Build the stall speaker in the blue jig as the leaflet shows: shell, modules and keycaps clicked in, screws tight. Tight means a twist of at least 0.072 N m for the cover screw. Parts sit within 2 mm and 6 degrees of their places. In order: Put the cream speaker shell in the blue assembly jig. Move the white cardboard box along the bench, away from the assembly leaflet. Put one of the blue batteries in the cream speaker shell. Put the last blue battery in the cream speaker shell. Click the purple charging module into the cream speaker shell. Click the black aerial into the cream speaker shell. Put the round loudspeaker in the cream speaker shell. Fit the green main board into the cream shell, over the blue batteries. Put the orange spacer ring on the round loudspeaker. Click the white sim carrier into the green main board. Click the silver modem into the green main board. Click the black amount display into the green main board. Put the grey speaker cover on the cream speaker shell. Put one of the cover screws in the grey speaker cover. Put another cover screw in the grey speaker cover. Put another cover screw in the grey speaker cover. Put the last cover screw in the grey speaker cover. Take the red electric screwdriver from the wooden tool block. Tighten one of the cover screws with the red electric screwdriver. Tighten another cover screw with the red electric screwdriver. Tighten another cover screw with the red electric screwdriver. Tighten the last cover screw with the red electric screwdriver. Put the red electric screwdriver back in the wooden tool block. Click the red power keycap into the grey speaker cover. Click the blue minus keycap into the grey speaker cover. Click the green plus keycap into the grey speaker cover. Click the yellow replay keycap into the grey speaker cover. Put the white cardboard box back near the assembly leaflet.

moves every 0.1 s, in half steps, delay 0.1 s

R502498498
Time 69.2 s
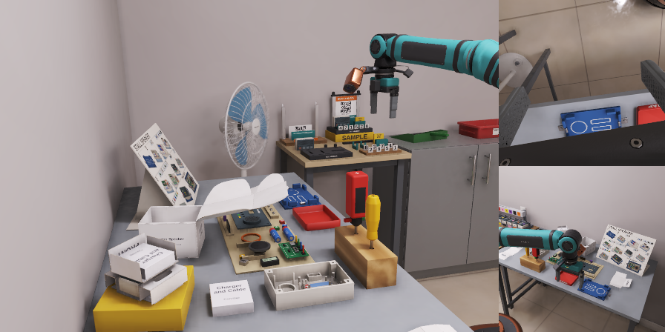C515 R619559627500600500527500404110

R492502488
R477508469
R453516443
R430524414
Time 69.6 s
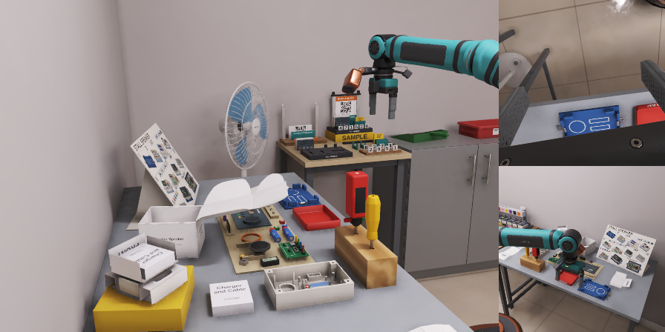C515 R615561624500600500527500404110

R410532394500502500500
R399536380
R393540374
R391540372500502502500
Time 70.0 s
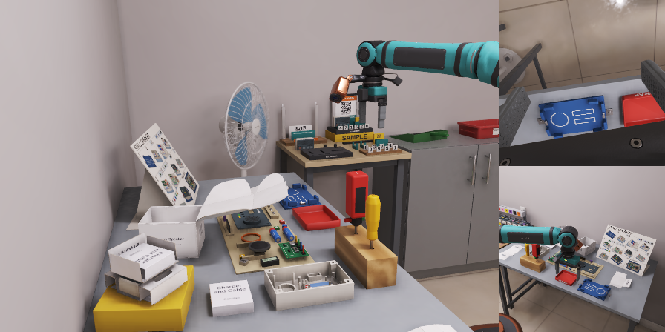C515 R600566607501600500526500403110

R391540370
R391540370
R391540370
R389540370500502502500
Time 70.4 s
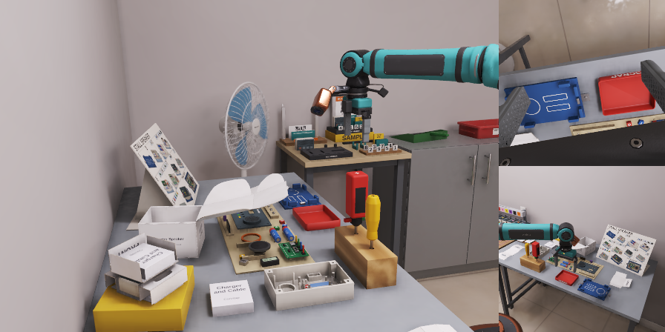C515 R585572589501600501525500403110

R391542368
R395542364
R401542360498502502500
R409540354
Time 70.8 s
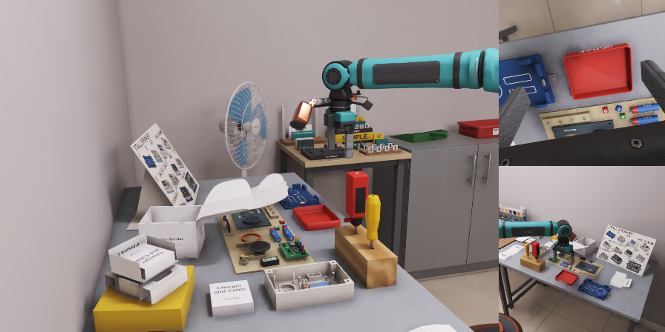C515 R566580565501600501524501403110

R417542350
R423542344
R433542341498502502500
R441542339
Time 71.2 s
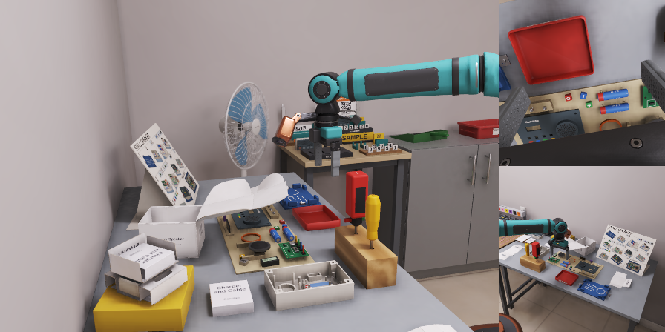C515 R555586545501600501524500403110

R450540335
R454540333500502502500
R456540333
R458542331
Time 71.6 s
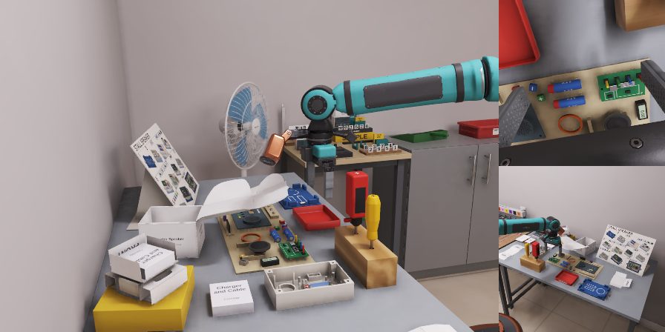C515 R545594516500600501522501403110

R460542331498502500500
R460542331
R460542333
R460542333498502502500
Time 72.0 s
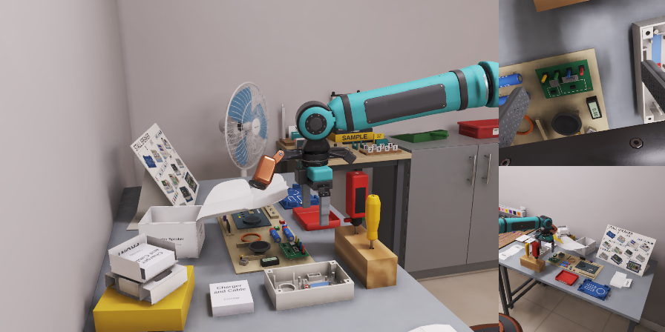C515 R539601490501600501522501402110

R461542337
R461546345
R471550377
R480558418
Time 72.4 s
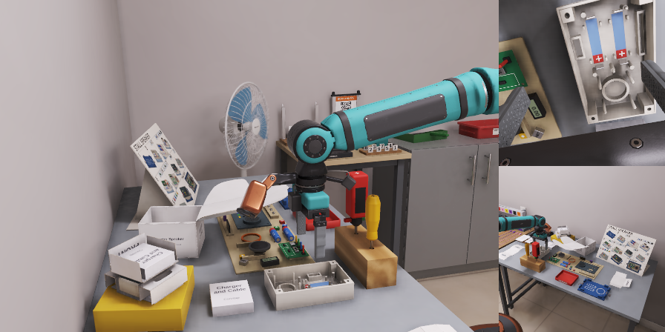C515 R533608466500600501521501402110

R491548458
R496530482
hold
hold
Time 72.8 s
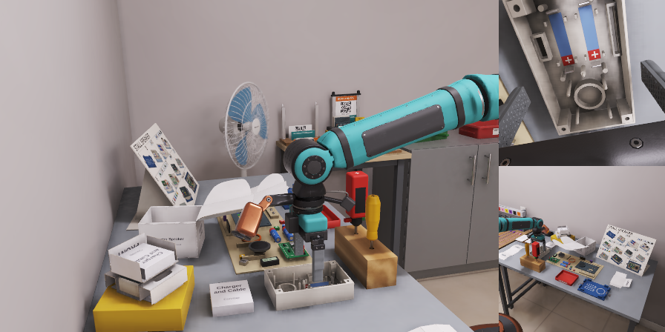C515 R532614461500600500521500402110

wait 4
R502496500
hold
hold
hold
R502512502
R504528504500502500500
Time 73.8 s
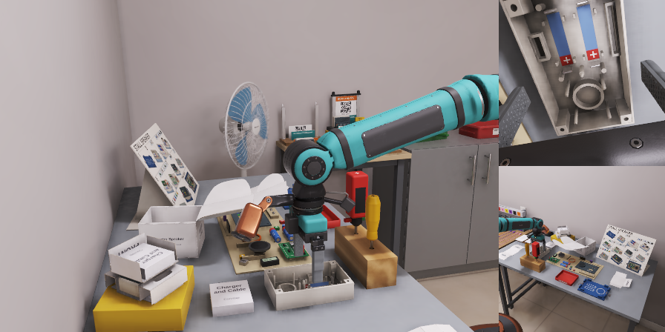C515 R532614460500600500521500402110

R504542504
R502546502
R502546500
R502540500
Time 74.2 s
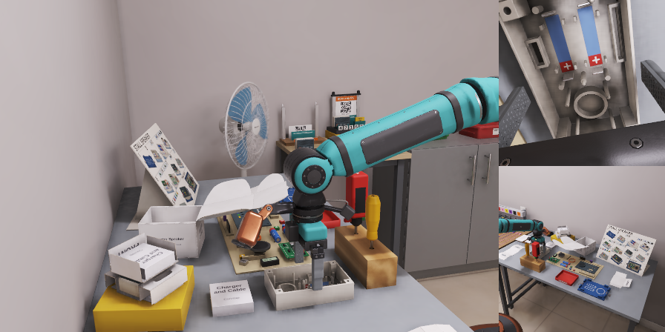C515 R532620461500600500520500402110

R502526500
hold
R502504500
R502500500500500500460
